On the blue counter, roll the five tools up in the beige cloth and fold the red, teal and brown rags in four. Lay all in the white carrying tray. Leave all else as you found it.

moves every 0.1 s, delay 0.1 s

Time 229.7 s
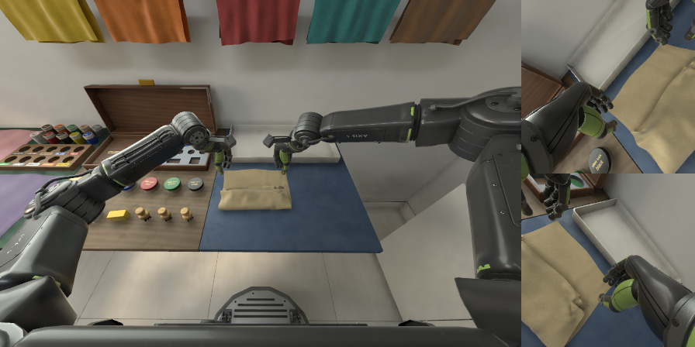C549 R519616356500599483469516594024t515527624i521566626m504567626r488567622l472569609e588536304 L466614356500599483469484406024t515473624i521434626m504434626r487434621l472431609e400578294 E500549

R501499489 L501499489 B510501500
R502499492 L502499492 B508501500
R502499494 L501499494 B506501500
R501498496 L501499495
R500499497 B501500500
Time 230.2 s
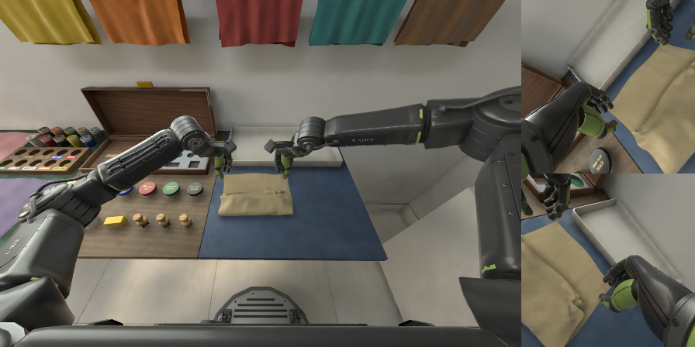C549 R519616351500599483469516594024t515527624i521566626m504567626r488567622l472569609e590535302 L466614351500599483469484406024t515473624i521434626m504434626r487434621l472431609e398579292 E500549

L500498498
hold
hold
hold
hold
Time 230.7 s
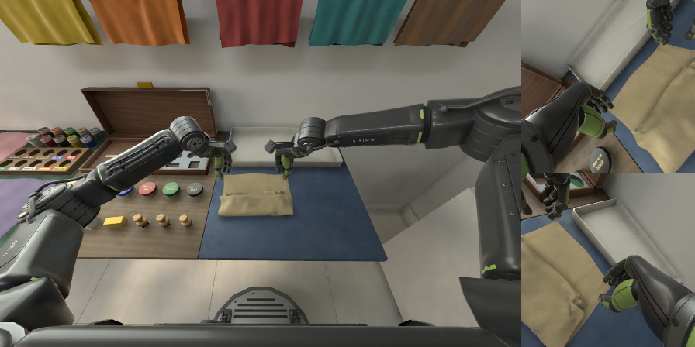C549 R519616351500599483469516594024t515527624i521566626m504567626r488567622l472569609e590536303 L466614351500599483469483406024t515473624i521434626m504434626r487434621l472431609e398579292 E500549

hold
R501498500499501500500t500505500i500494500m500494500r500495500l500495500 L502497494501499500500t500510500i500490500m500490500r500490500l500490500
R502498501497501500500 L503496488502498500500t500522500i500478500m500484500r500478500l500479500
R502498502495502500500t500505500i500493499m500494499r500495500l500495500 L503495484502497500500t500532500i500469500m500469500r500475501l499476497
R502498503494502500500t500504500i500495499m500495499r500495500l500495500 L504495482503497500500l501483496
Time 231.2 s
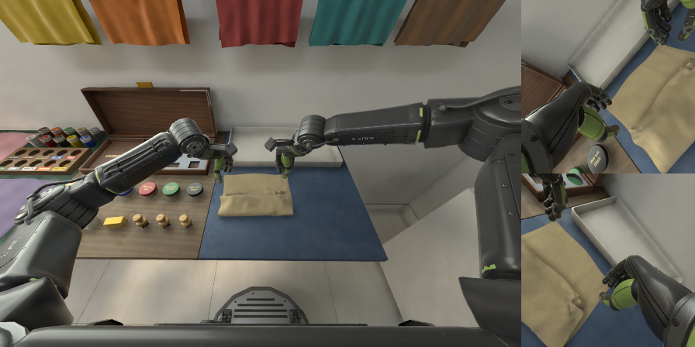C549 R520616351500598480470520593015t515531624i521561626m504561626r488562622l472564609e590536303 L467613348500599485471485405053t515487625i521418626m504421626r487418622l471414610e398579291 E500549

R502498504494503499500t500504500i500497500 L505494480503496500500i500488499m500484499r500486499l501490496
R503498503495503499500t500504499i500498500m500499500 L505494479503496501500r500491499
R502498503496503500500t500502500i500499500m500499500 L506495479503496501500l500496498
R501498503497503500500t501505499i500497499 L507495480503496501500
R499499503498503499500t500499500i501500500m500501500 L507496483502496500500
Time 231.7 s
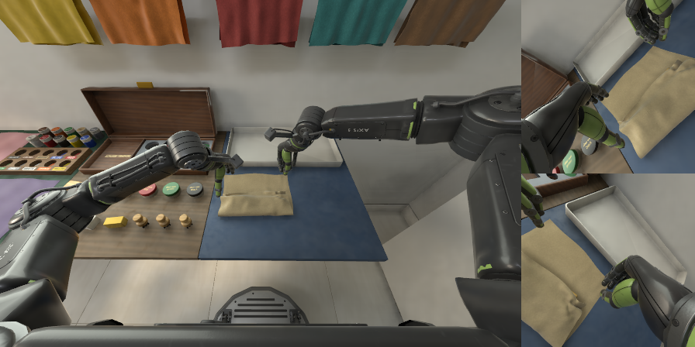C549 R521615353500595470475529592006t515537624i521557625m504557625r488558622l472560609e588536304 L470611338500600491479491403092t515507625i521400625m504399625r487399622l473401605e396580289 E500549

R498499503498503499500t500499500i500501500m499500500 L507497486502496500500
R496500503499503499500 L507499489502497500500
R494500503499503499500 L509500490501497500500
R492501504499504499500 L511501491501496501500
R491501504500504498500 L512502491501496501500
